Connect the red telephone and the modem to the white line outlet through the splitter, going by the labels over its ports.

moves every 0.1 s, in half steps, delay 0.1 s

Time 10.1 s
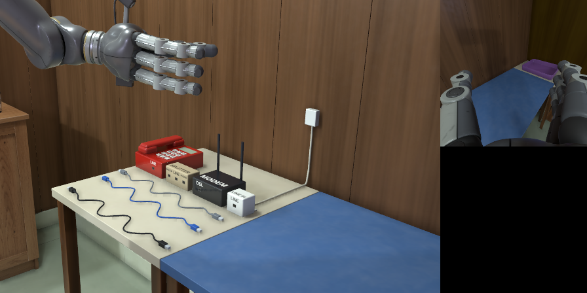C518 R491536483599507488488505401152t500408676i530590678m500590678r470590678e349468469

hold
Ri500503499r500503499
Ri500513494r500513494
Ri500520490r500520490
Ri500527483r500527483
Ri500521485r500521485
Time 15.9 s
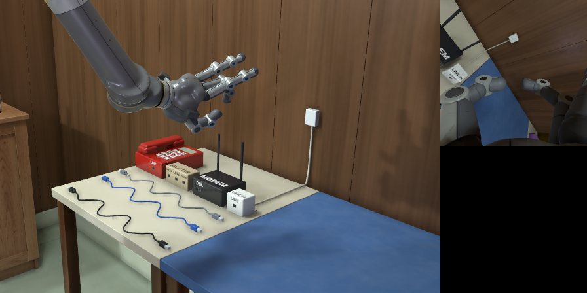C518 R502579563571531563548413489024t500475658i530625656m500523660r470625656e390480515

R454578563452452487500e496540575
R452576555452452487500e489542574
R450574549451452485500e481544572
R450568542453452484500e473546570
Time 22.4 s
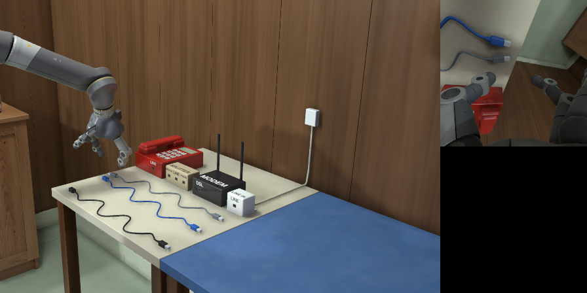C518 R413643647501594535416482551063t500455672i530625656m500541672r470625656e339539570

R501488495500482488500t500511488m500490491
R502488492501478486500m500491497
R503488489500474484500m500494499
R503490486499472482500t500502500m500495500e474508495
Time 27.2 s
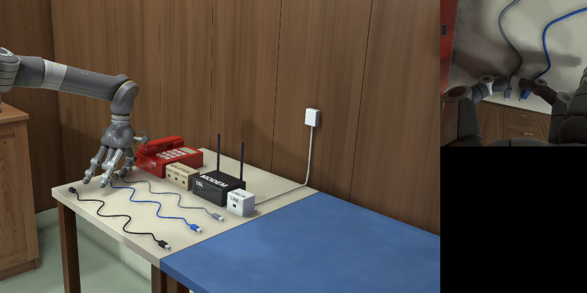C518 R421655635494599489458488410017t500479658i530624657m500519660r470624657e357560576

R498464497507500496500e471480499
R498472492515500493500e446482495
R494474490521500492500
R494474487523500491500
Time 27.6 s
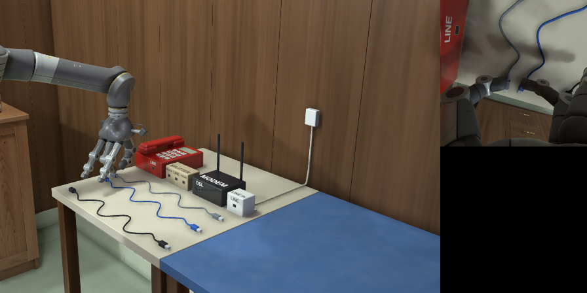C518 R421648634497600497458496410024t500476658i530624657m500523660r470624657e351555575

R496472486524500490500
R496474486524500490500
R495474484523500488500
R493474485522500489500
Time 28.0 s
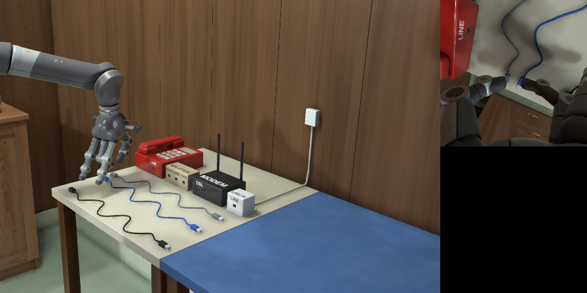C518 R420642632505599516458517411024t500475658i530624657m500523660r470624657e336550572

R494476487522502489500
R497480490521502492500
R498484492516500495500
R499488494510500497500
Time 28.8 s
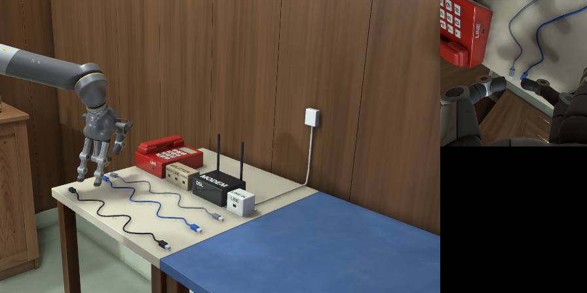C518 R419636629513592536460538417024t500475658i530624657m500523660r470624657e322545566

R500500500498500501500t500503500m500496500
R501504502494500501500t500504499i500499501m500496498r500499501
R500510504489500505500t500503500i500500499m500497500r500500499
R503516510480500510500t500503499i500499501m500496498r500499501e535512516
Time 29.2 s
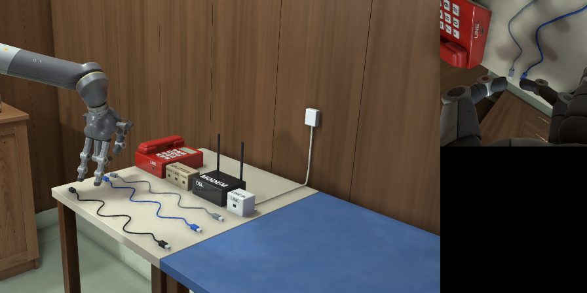C518 R419637629512594532460535415018t500478657i530624658m500520659r470624658e323545567

R506520513474500511500t500500501i500501499m500500501r500501499
R508524516470500511500t500502499i500498501m500496498r500498501
R508526521468500512500t500500501i500500499m500501501r500500499
R509528523469500514500
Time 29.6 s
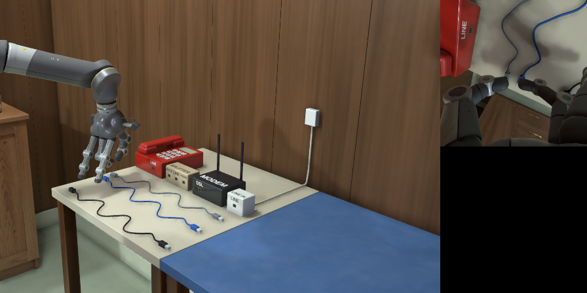C518 R420642632504599512458513410014t500479657i530622658m500517659r470622659e334548571

R508532521471498513500
R508532516477498509500i500501500r500501500
R505532511484500508500i500500501r500500501
R501530506491500505500i500500501r500500501
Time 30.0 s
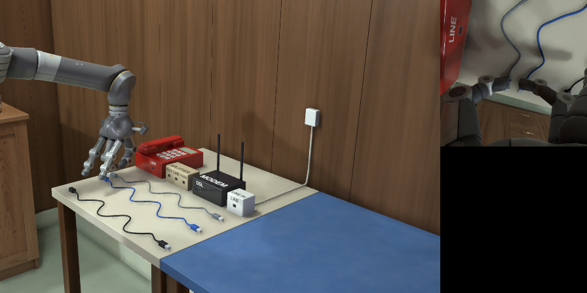C518 R421649636496600491458490410016t500479658i530625656m500519660r470625656e353555575

R500528500
R497524499
R497522499
R499514498500500500500
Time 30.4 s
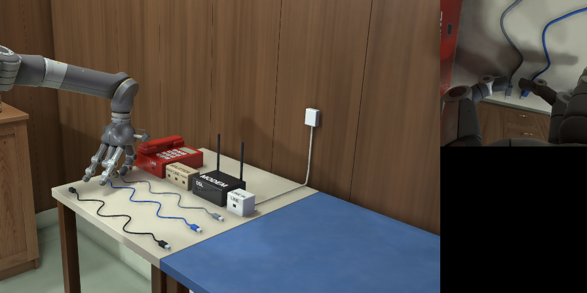C518 R421655636495599489458488410017t500479658i530624658m500519660r470624658e358559576

Ri500501499r500501499
R500500500
hold
Rt500504500m500496501
R498502501t500505500m500495500
Rm500495500
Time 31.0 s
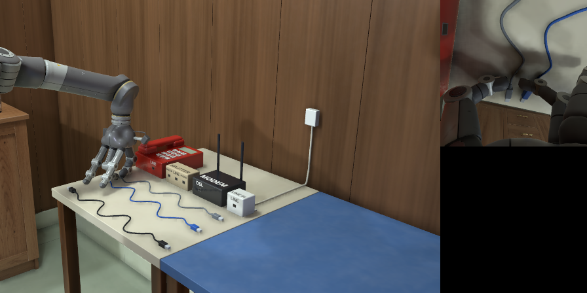C518 R421656636495599489458487410015t500480658i530623658m500518660r470623658e358560576

R498502501t500504500m500495500
Rt500503500m500495500
Rt500503500m500495500
Rt500504500m500495500
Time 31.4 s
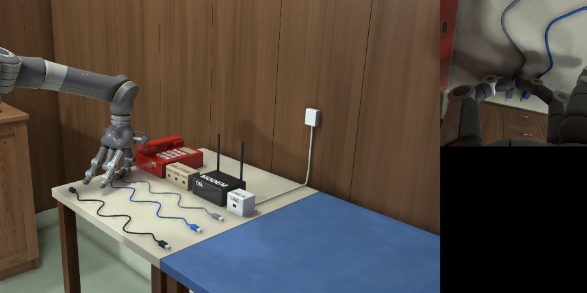C518 R421656636495599489458488410003t500485658i530623658m500512660r470623658e358560576

Rt500504500
Rt500504500m500495500
Rt500499500m500497499
Rt500503498i500500499m500493496r500500499
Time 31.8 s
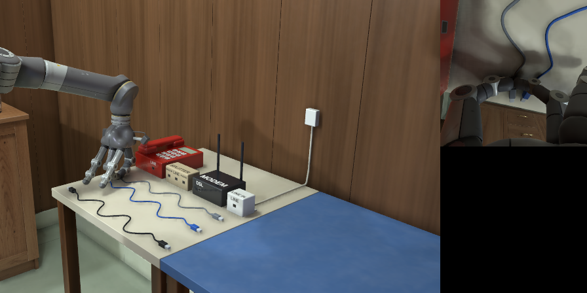C518 R421656636495599489458488410000t500488658i530623658m500509661r470623658e358560576

R500500500i500499501r500499501
R500494500i500499501r500499501
R502478499
R502458496i500499500r500499500
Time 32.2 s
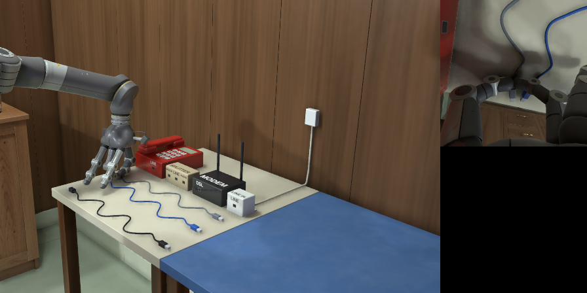C518 R421656636495599489458487410000t500488658i530621661m500508661r470621661e358560576

R506436491i500498501r500498501
R512422488502502499500i500498502r500498502
R516430483507510496500i500494504r500494504e474456492
R516448481514520492500e458466493
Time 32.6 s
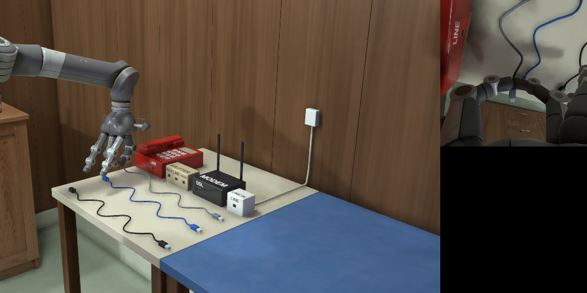C518 R422643635495599490457489410000t500488658i530619661m500508661r470619662e356551575

R514466485520524490500i500496503r500496503
R511476487522524489500i500499501r500499501
R511484487523526491500
R512486488523526491500i500501500r500501500
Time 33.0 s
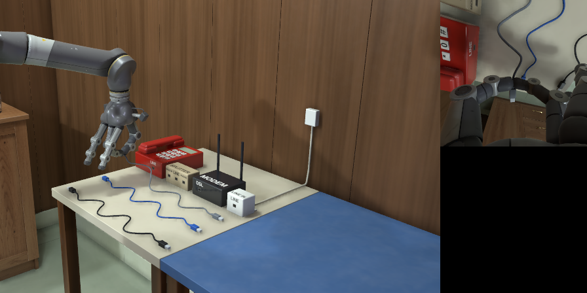C518 R426634631501600504443504418000t500488658i530614666m500508661r470614666e346545573

R512488488523526491500i500501499r500501499
R512490488522526494500i500501499r500501499
R512492488523528495500i500504497r500504497
R513492487521528496500e471496492
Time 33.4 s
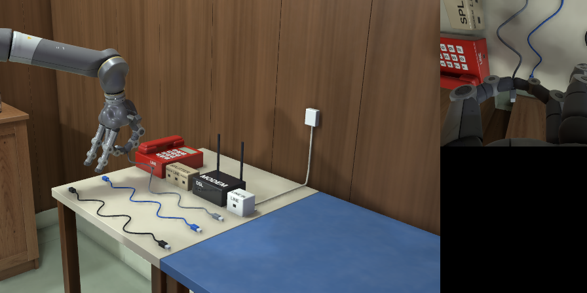C518 R428631629509597521428521434000t500488658i530612667m500508661r470612667e337541570

R513492487519530500500e480496494
R513494487516532504500
R515498486511532507500
R515498486505534509500i500502498r500502498
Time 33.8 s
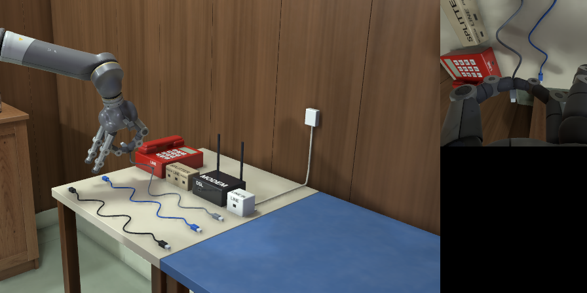C518 R431630627516593532415529457000t500488658i530618663m500508661r470618663e332539568

R515500486503534510500
R513502487505534511500
R516502488505534511500
R518504487505534511500e514498503
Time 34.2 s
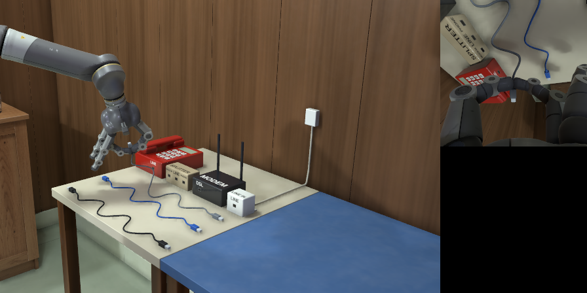C518 R435630624517593532405524482000t500488658i530616664m500508661r470616664e334537568

R516506488504532514500e518496503
R514508489502532515500e525494503
R517508490500532516500e531492505
R515510491499530517500e534494505
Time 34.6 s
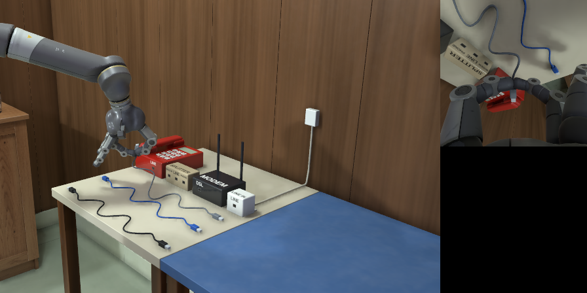C518 R438631621515594530401514508000t500488658i530616664m500508661r470616664e339536569

R514512489497530518500
R514514492498530520500
R514514492498530520500
R515516491495530519500
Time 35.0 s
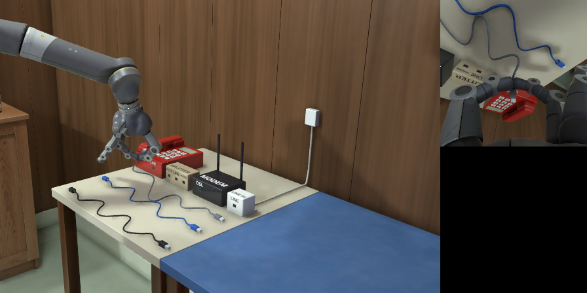C518 R441634619509596526405500531000t500488658i530616664m500508661r470616664e347534570

R516518492494528520500
R516520495494528520500
R516524495494528520500
R514526496493528519500
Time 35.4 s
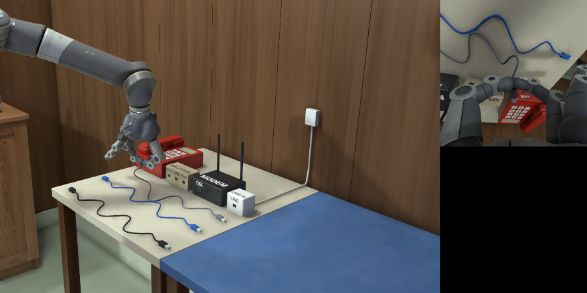C518 R445638617499598521416488552000t500488658i530616664m500508661r470616664e358535571

R515528498493524516500
R513530499496518512500
R512530500499510505500
R511526503499504503500e515526505
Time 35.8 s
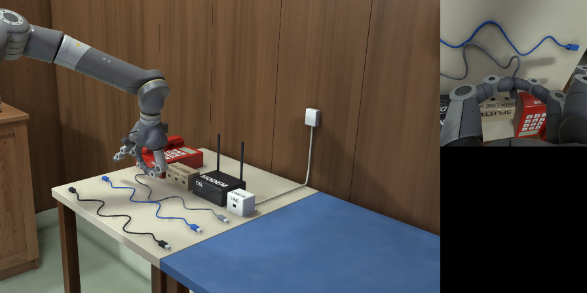C518 R447644617491598517429482568000t500488658i530616664m500508661r470616664e369538572

R506524506
R507520503
R503510501i500503498r500503498
R500502500
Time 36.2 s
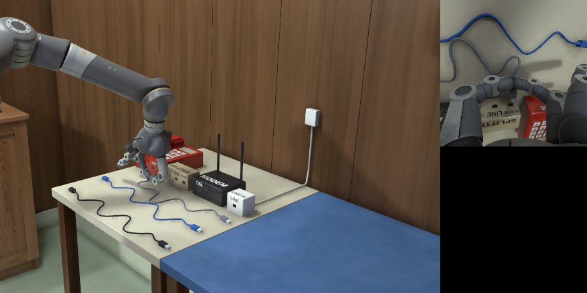C518 R449650617490598517430481569000t500488658i530616664m500508661r470616664e372543573

Ri500502498r500502498
hold
Ri500499501r500499501
Ri500496503r500496503
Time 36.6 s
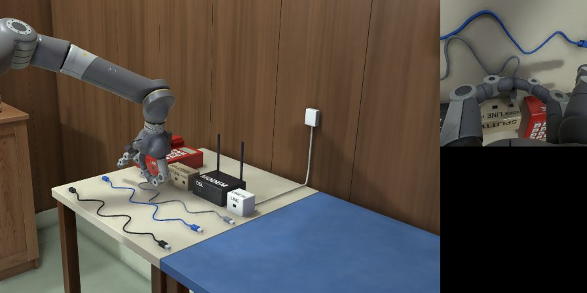C518 R449650617490598517430481569000t500488658i530618663m500508661r470618663e372543573

Ri500497502r500497502
Ri500499500r500499500
Ri500499501r500499501
Ri500498502r500498502
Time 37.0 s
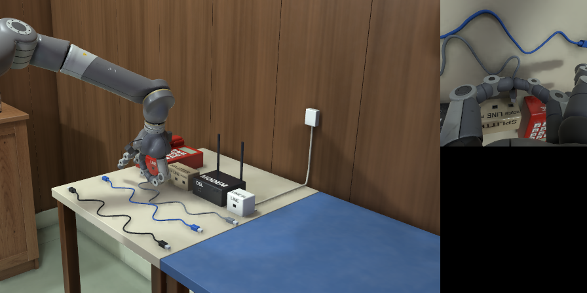C518 R449650618490598517430481569000t500488658i530615665m500508661r470615665e372543573

Ri500497502r500497502
Ri500500499r500500499
Ri500501499r500501499
Ri500500499r500500499
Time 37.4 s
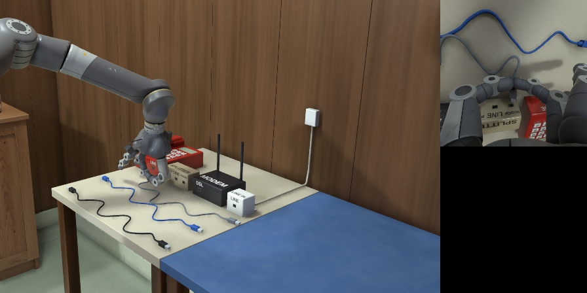C518 R449650618490598517430481569000t500488658i530612667m500508661r470612667e372543573

Ri500499501r500499501
hold
hold
hold
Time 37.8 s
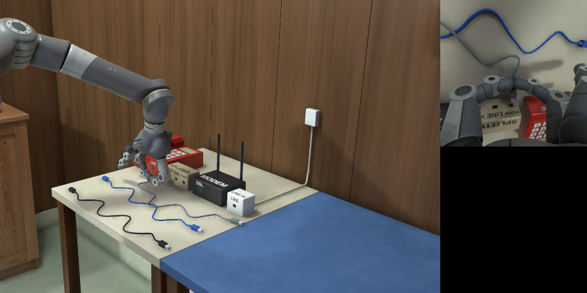C518 R449650618490598517430481569000t500488658i530613666m500508661r470613666e372543573

hold
Ri500502498r500502498
Ri500513489r500513489
hold
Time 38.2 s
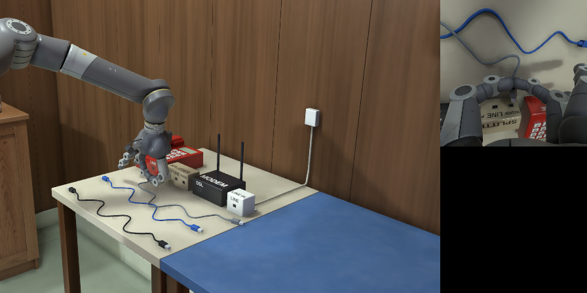C518 R449650618490598517430481569000t500488658i530614665m500508661r470614665e372543573

Ri500509493r500509493
Ri500504497r500504497
hold
hold
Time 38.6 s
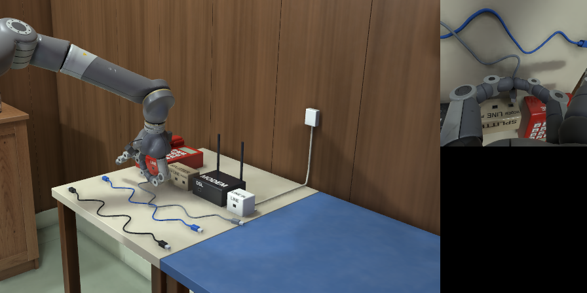C518 R449650618490598517430481569000t500488658i530626655m500508661r470626655e372543573

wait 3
R501504497497496499500
R501510495493492497500
R503512493492488498500
R501512495490488499500
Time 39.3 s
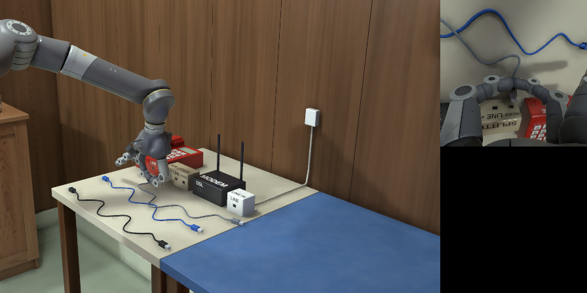C518 R449651617491598514428483567000t500488658i530626655m500508661r470626655e372544573

R501512495493490500500
R501514497495492499500
R498514501
R497514502
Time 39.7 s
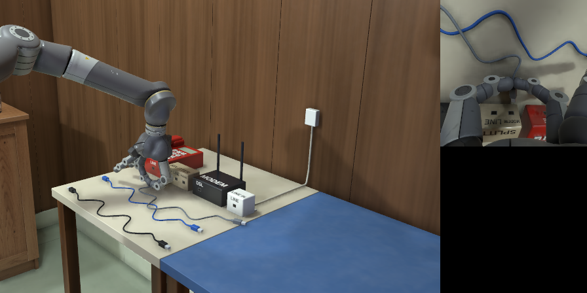C518 R450654616490599508422487562000t500488658i530626655m500508661r470626655e373548573

R494510506
R491506508
R492502510
R490502511
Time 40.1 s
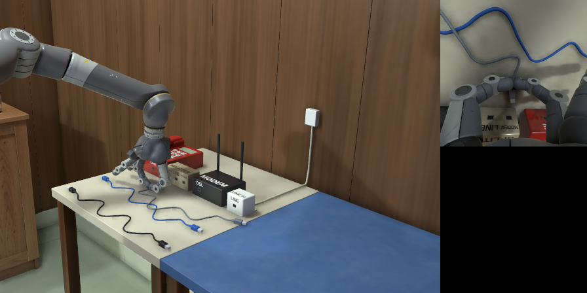C518 R449656617491599508422488562000t500488658i530626655m500508661r470626656e372549574

R492498510
R494490506
R501484502499502498500
R506480499500504496500
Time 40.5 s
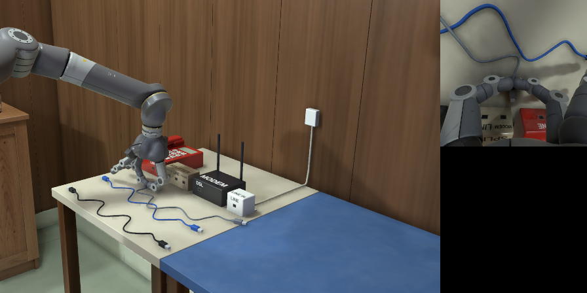C518 R447655619491599508422488562000t500488658i530626655m500508661r470626656e371549574

R505484497499506494500
R504490500500508493500
R504494500499508491500
R506494499499508491500
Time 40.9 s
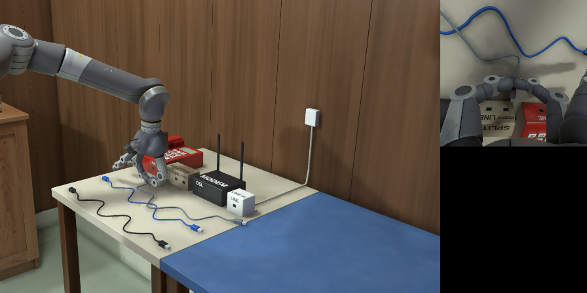C518 R448652619495600508425491565000t500488658i530626655m500508661r470626656e368547574

R504496500499508491500
R504496500500506493500
R503498498500504496500
R502498499
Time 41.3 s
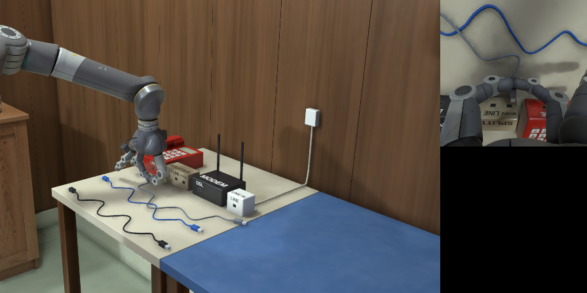C518 R449651618502600507428496569000t500488658i530626655m500508661r470626656e364547574

hold
hold
R503502505497506502500
R508504509495510503500
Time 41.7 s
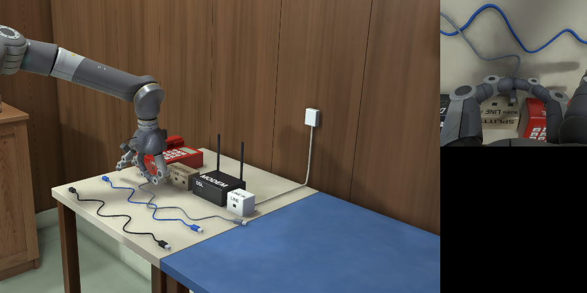C518 R450651618502600507429497571000t500488658i530626655m500508661r470626656e364547574

R511506510493512504500
R511502510496512505500
R511500510
R510500508498502501500
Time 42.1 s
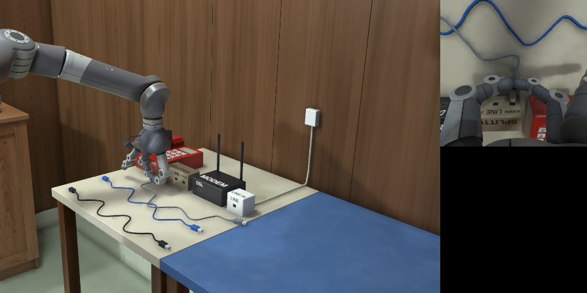C518 R452652621500600503436498576000t500488658i530626655m500508661r470626656e369550574

R507500508500498500500
R506500506
R504500502500496500500
R502500503500494500500
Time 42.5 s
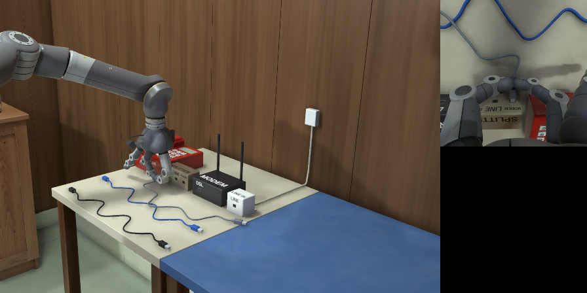C518 R453652622500600502435498576000t500488658i530626655m500508661r470626656e372551574

R502500503500494500500
R504498502500494500500
R504498502500494500500
R503498505
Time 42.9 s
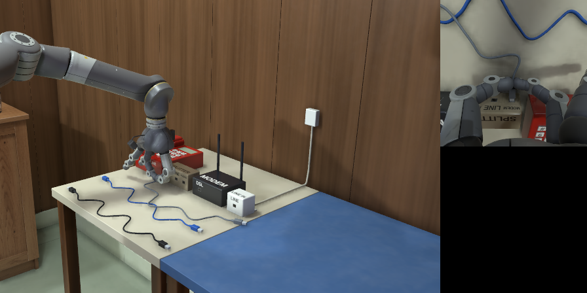C518 R454652622499600502431498573000t500488658i530626655m500508661r470626656e373551574

R503498505502496499500
R505498504502494499500
R504498502500496500500
hold
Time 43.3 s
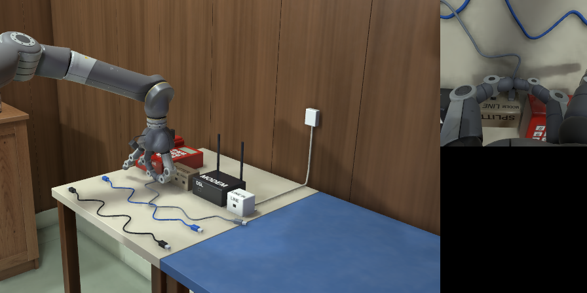C518 R454652623500600502429498570000t500488658i530626655m500508661r470626656e373551574

hold
R504498502502498499500
R505498504502496499500
R507498508501496497500
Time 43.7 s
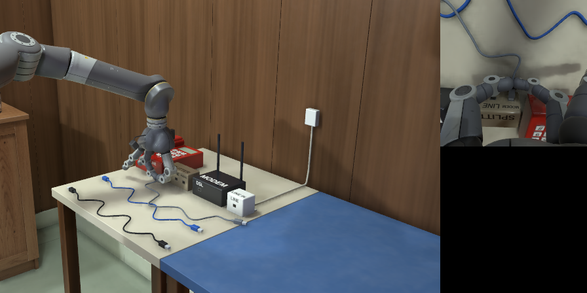C518 R454652623500600502428498569000t500488658i530626655m500508661r470626656e373551574

R507498508501496497500
R507496508502496499500
R511496510502496499500
R512498512
